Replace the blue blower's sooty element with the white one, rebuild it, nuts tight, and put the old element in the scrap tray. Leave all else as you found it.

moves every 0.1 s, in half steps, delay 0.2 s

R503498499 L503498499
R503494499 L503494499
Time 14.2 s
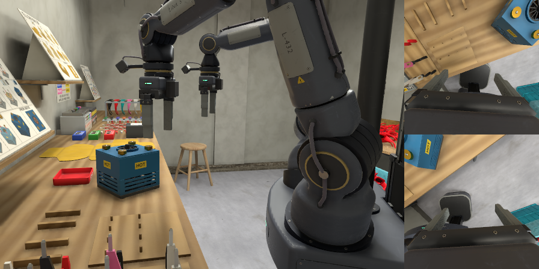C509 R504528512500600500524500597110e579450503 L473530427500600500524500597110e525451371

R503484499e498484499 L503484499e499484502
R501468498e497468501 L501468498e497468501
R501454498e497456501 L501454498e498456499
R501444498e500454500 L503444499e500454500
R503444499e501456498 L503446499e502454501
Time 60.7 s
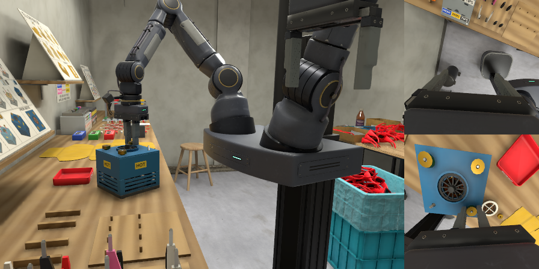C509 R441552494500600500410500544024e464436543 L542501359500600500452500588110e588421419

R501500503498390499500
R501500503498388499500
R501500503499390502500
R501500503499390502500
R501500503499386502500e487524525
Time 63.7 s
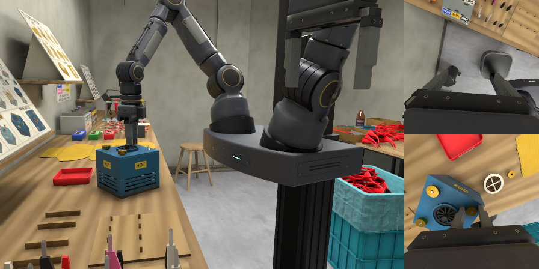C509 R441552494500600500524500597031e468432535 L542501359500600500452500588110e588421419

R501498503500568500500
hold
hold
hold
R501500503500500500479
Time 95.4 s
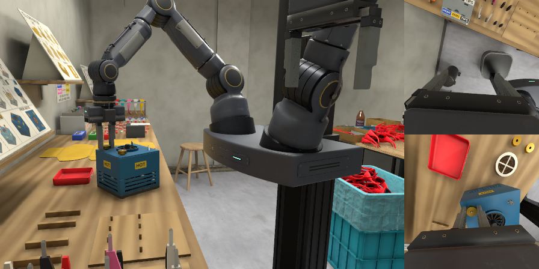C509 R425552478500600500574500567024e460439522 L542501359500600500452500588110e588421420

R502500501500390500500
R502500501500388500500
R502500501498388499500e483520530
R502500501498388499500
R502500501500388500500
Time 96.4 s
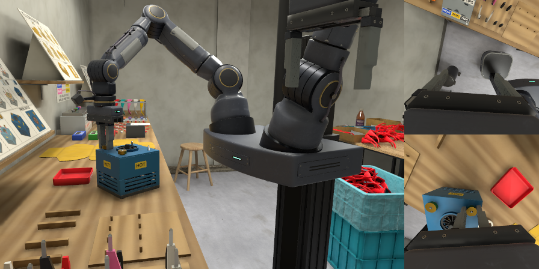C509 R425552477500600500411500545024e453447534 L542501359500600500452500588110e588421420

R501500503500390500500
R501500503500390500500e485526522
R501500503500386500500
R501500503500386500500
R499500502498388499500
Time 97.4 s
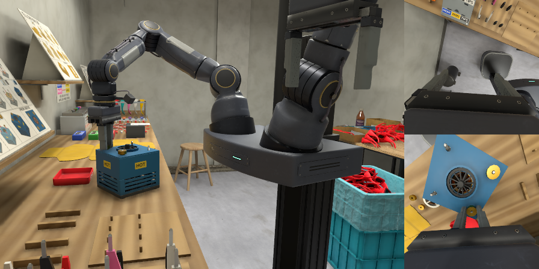C509 R425551478500600500483500402023e447458544 L542501359500600500452500588110e588421420

hold
hold
R502498501500524500500
R502498501500566500500
R502498501500598500500
R502498501500608500500
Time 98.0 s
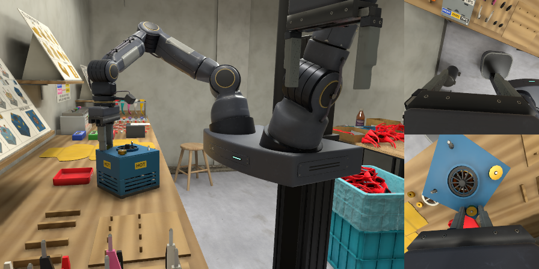C509 R425552478501600500479500402031e446458545 L542501359500600500452500588110e588421420

R502500501500612500500e510480484
R502498501500612500500
R502498501500610500500
R501498503500610500500
R502498501500610500500e509482482
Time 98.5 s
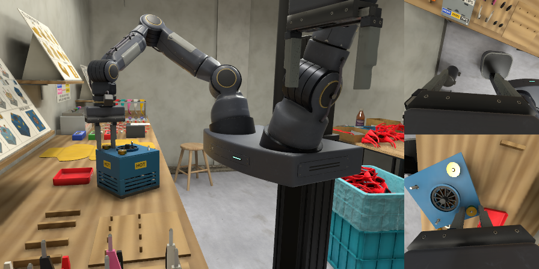C509 R425552478500600500410500457031e449453540 L542501359500600500452500588110e588421420

R502498501500610500500
R499498502500612500500
R501500503500612500500
R502500501501610498500
R502498501501610498500e512488479
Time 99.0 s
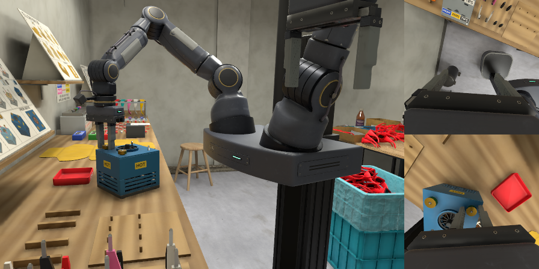C509 R425552478500600500414500551031e452447535 L542501359500600500452500588110e588421420

R500498500500612500500
R501498503500610500500
R504498501500612500500
R502498501500610500500
R502500501500612500500e511488476
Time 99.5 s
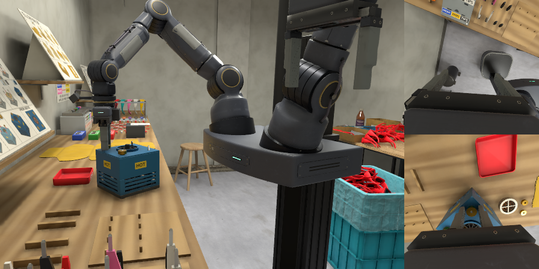C509 R425552478501600500495500600031e456443529 L542501359500600500452500588110e588421420

R501498503500610500500
R501498503500586500500
R502498501500546500500
R502498501
hold
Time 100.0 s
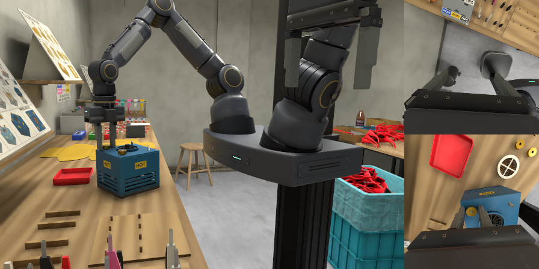C509 R425552478501600500574500568031e460439523 L542501359500600500452500588110e588421420

hold
R501498503500500500479
hold
hold
hold
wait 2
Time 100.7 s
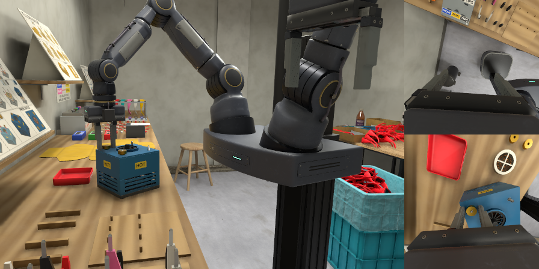C509 R425551478501600500581500559026e460439523 L542501359500600500452500588110e588421420

R502500501500492500500
R502500501500456500500
R502500501500416500500
R502500501500394500500
R501500503500388500500e483518530
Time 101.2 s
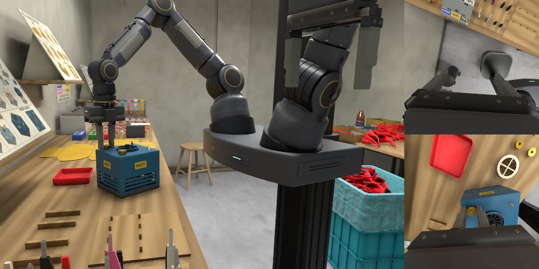C509 R425551478501600500568500573023e460439523 L542501359500600500452500588110e588421420

R501500503498388499500
R501500503498390499500
R502500501498388499500
R502500501497390501500
R502500501497388501500e483520528
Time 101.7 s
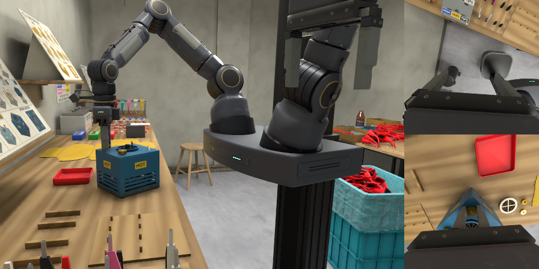C509 R425551478501600500477500597023e456443530 L542501359500600500452500588110e588421420

R501500503500390500500
R501500503500388500500
R501500503500388500500
R501500503500388500500
R501500503500390500500e484526522
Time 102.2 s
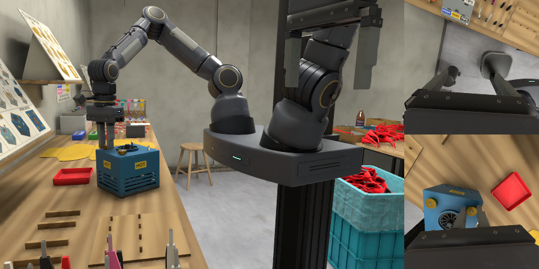C509 R425551478500600500406500535023e452448536 L542501359500600500452500588110e588421420

R501500503500390500500
R501500503500390500500
R501500503500390500500
R501500503500390500500e487526519
R501500503500388500500
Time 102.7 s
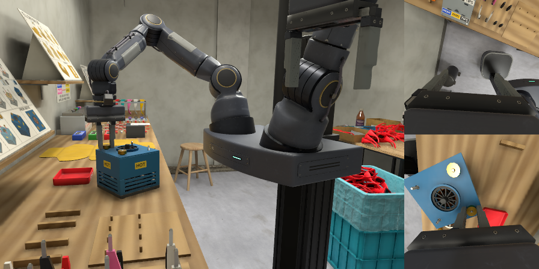C509 R425551478500600500419500442023e449453541 L542501359500600500452500588110e588421420

R501500503498396499500
R501500503498432499500
R499500502500472500500
hold
hold
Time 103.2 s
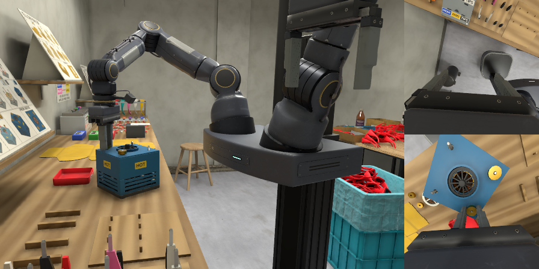C509 R425551478501600500484500401023e446458545 L542501359500600500452500588110e588421420

R499500502500502500510
R501500503500502500508
hold
hold
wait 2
R502498501499508502500
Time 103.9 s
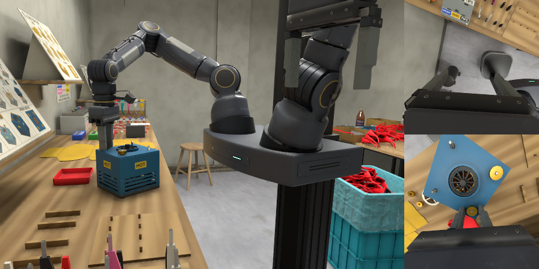C509 R425551478501600500485500401031e446458545 L542501359500600500452500588110e588421420

R500498500499544502500
R500498500500582500500e506488489
R503498499500606500500
R502500501500610500500
R502498501500610500500
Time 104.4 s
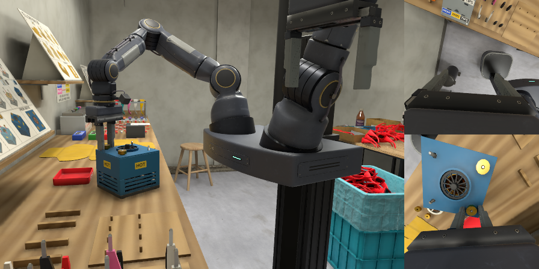C509 R425551478500600500448500414031e447457544 L542501359500600500452500588110e588421420

R501498503500612500500e508482484
R502498501500612500500
R502500501500612500500
R502498501500610500500
R502498501501610498500
